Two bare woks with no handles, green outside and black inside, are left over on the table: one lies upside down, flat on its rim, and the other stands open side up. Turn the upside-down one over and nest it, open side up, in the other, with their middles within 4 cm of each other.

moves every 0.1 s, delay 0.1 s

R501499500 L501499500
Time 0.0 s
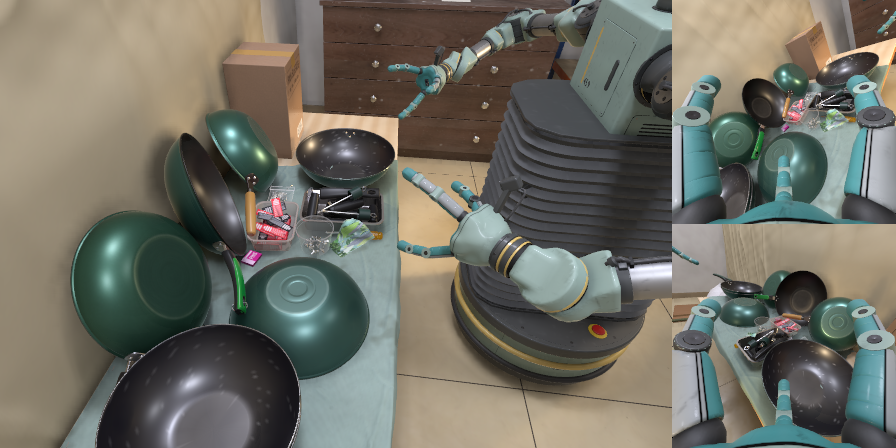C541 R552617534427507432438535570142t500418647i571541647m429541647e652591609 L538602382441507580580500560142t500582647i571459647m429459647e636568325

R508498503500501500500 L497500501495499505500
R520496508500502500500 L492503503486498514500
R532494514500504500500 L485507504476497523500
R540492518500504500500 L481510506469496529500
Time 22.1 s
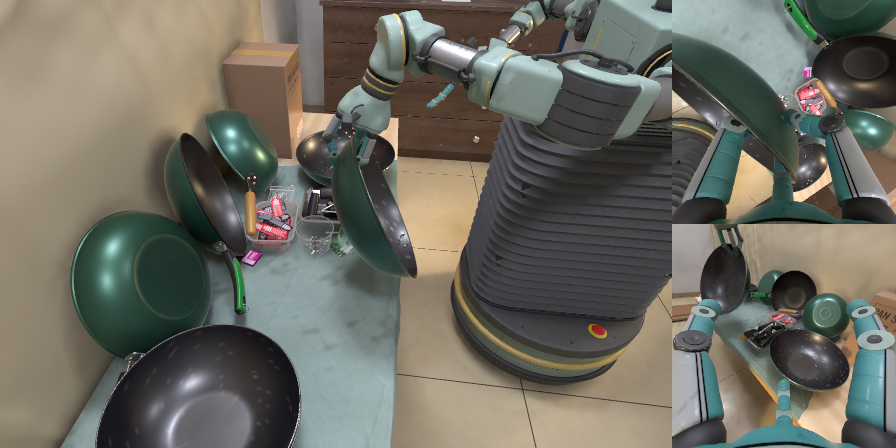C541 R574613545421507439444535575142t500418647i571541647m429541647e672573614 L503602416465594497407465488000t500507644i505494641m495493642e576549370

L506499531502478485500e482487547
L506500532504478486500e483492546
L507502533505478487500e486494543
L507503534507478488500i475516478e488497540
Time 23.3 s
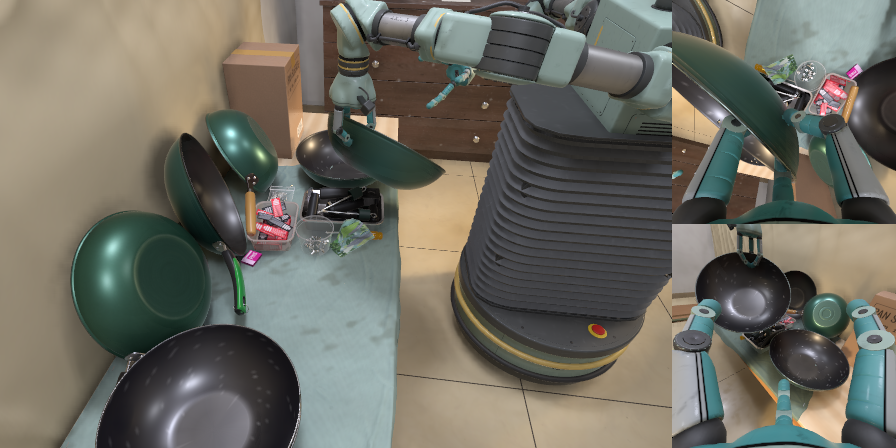C541 R574613545421507439444535575142t500418647i571541647m429541647e672573614 L509608449502600504437505423000t500508645i505495641m495494642e565546405

L509510537510477492500
L509513537511476493500e496518513
L509514538511476495500e496517510
L510516539511476496500e497517506
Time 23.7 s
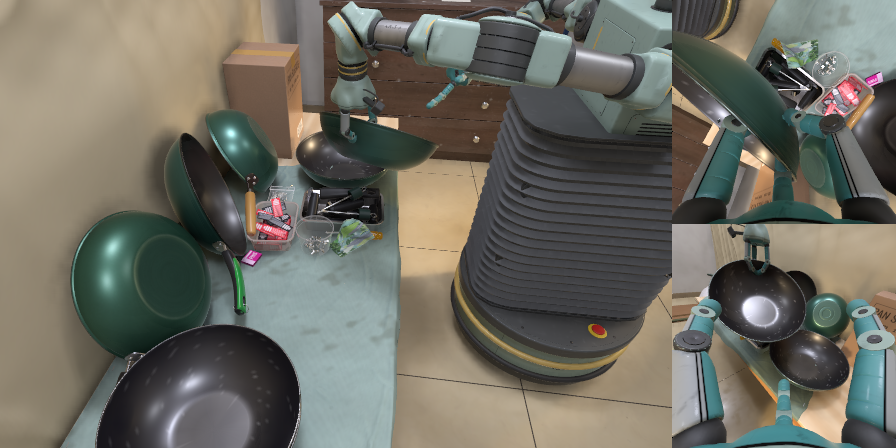C541 R574613545421507439444535575142t500418647i571541647m429541647e672573614 L511613462506599515460516410000t500508645i504495641m495494642e564550409

L510516540510476497500e498515507
L511516540511476497500e497513507
L510517540511476497500t500474481i475514479m524516478
L510519539512476497500
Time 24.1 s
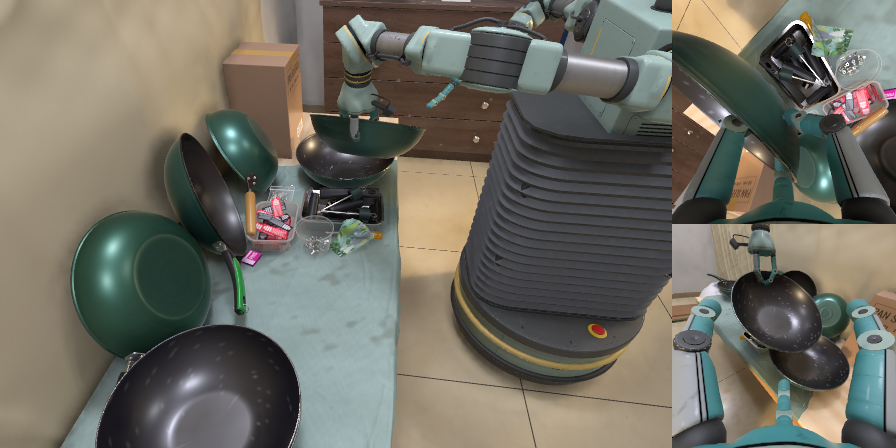C541 R574613545421507439444535575142t500418647i571541647m429541647e672573614 L514620475503597524485524404000t500508645i504495641m495495642e563554412

L510522539512476497500
L510526537512477498500
L509529534512479499500
L508527528512483500500
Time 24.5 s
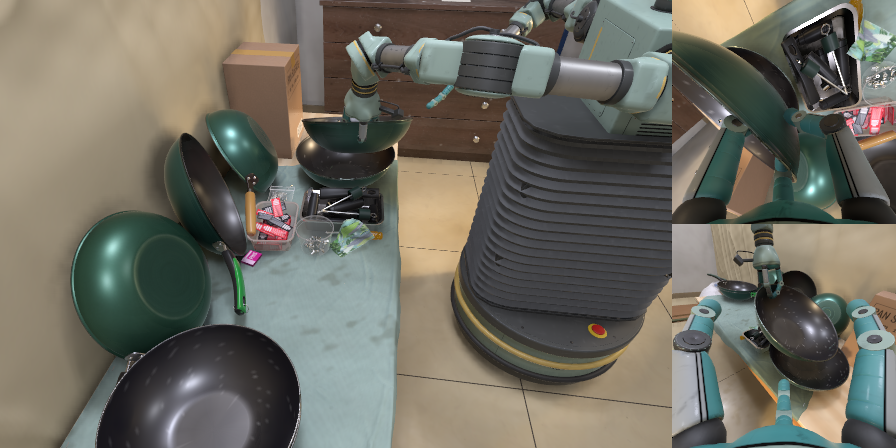C541 R574613545421507439444535575142t500418647i571541647m429541647e672573614 L516629488497594533511533406000t500508645i504495641m495495642e563558415

L507523521511487501500
L505513513
L503505506
hold
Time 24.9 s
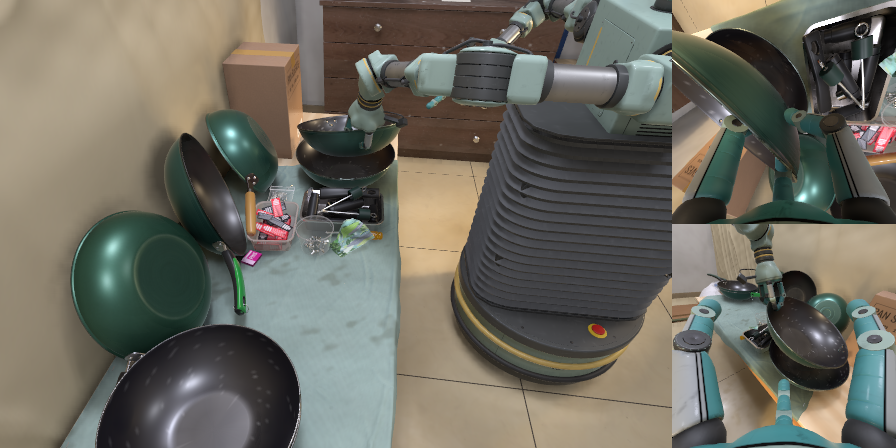C541 R574613545421507439444535575142t500418647i571541647m429541647e672573614 L518636494493592538521539410000t500509645i504495641m495495642e562562416

hold
L501496499504500501500
L501496498505500502500
hold
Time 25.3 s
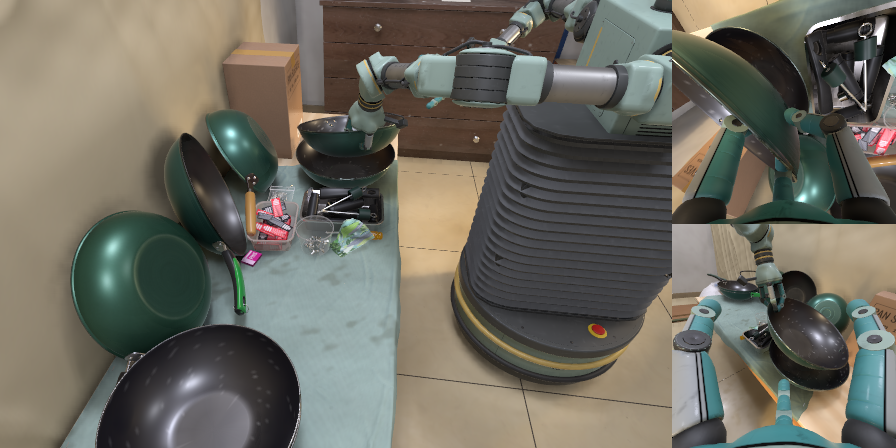C541 R574613545421507439444535575142t500418647i571541647m429541647e672573614 L518636494493592539521539410000t500509645i504495641m495495642e562562416

Lt500473480i476513479m524515479
hold
hold
L501496499504500502500
L500498500
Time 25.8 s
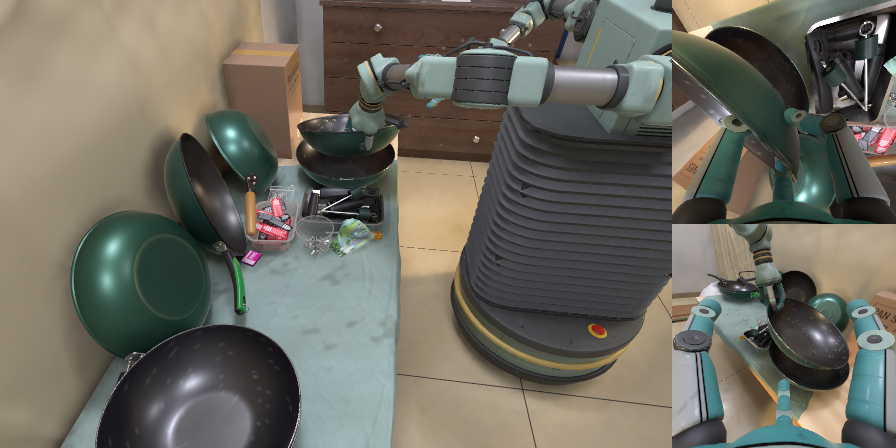C541 R574613545421507439444535575142t500418647i571541647m429541647e672573614 L518636494492592539521540411000t500509645i504495641m495495642e562562415

L500511503506499502500
Re498503500 L499526508507499502500e500524509
L499541510508499502500
L499547510
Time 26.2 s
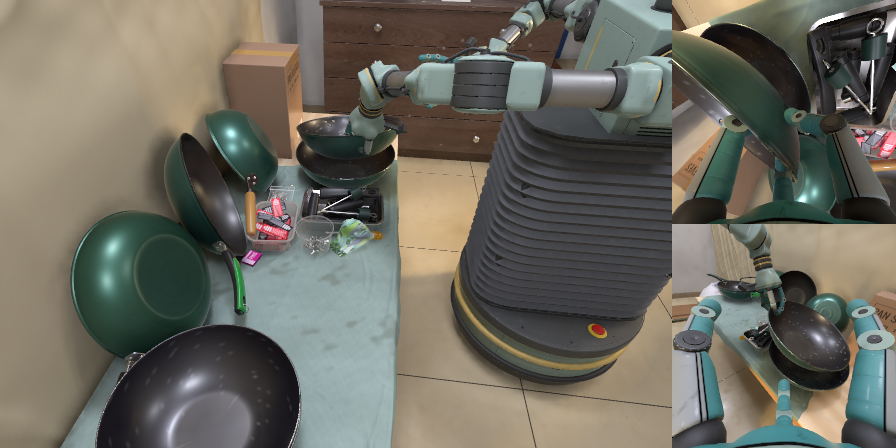C541 R574613545421507439444535575142t500418647i571541647m429541647e672573614 L517643496490590542521543412000t500509645i504495641m495495642e562567417

L500544507
L500538504
L501529502
L501520500
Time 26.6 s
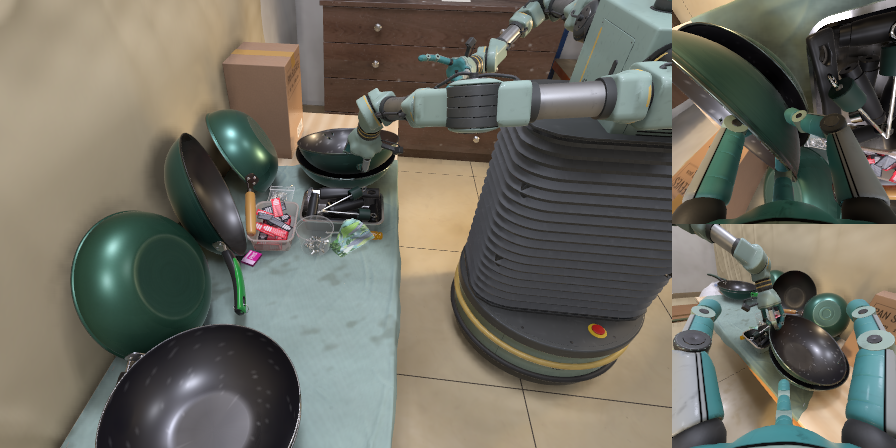C541 R574613545421507439444535575142t500418647i571541647m429541647e672573614 L517657498490590543521545413000t500509645i504495641m495495642e563578420

L501513500
L501507500
hold
hold
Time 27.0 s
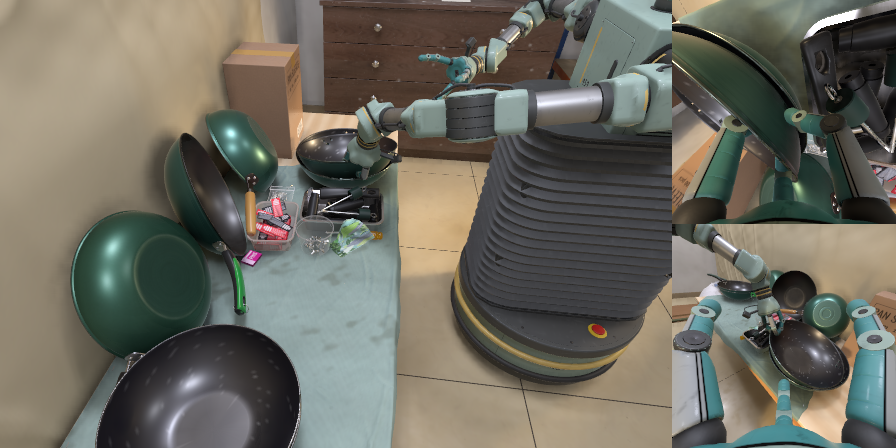C541 R574613545421507439444535575142t500418647i571541647m429541647e672573614 L516662498489589544521545413000t500509645i504495641m495495642e564581421

hold
hold
L502499500500501500500t500478485i481510485m519511485
Lt500492496i493504496m507504496
Lt500501500i501500500m499500500
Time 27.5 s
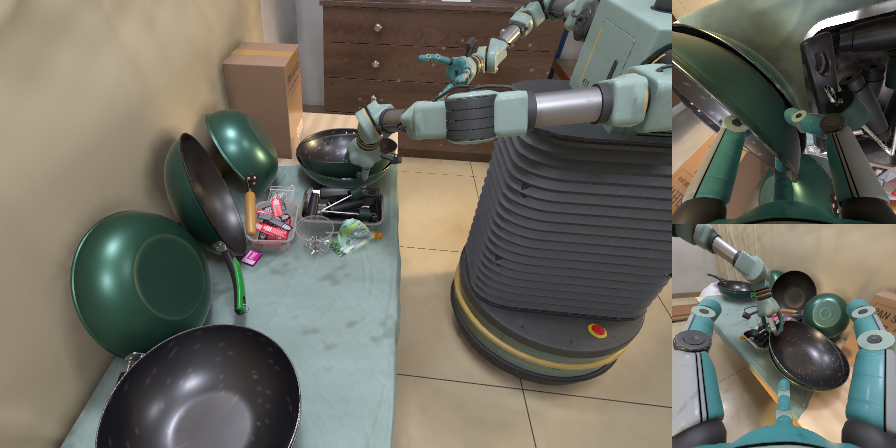C541 R574613545421507439444535575142t500418647i571541647m429541647e672573614 L516662498490590543521544413000t500509645i504495641m494495642e564582422

L501497500t500502500i502499500m498499500
Lt500502499i502498500m498498500
Lt500501499i503498500m497497500
Lt500508499i509496502m493495502
